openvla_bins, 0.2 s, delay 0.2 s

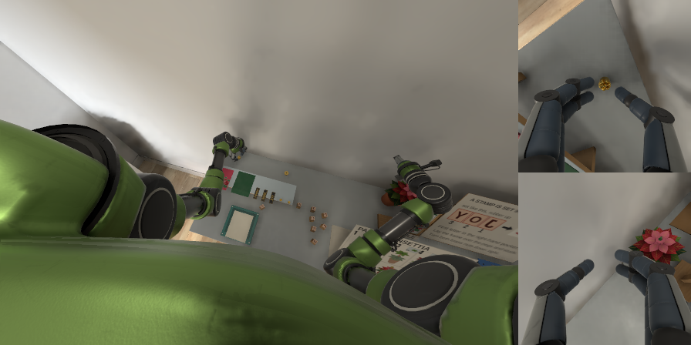R 599 -22 720, 48 -18 86, 52 85 -11, 29, tips 0 -24 146, 12 22 147, -12 23 147. L -125 -104 1066, -2 40 92, 78 -57 27, 29, tips 0 23 145, 12 -23 147, -12 -23 147. Base. Camera 953, 0 -43 -90

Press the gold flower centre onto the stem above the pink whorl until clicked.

128 128 128 128 128 128 58 128 128 128 128 128 128 128 128 128 128 129 131 128 128 128 37 128 127 128 128 129 128 128 129 128 128 128 128
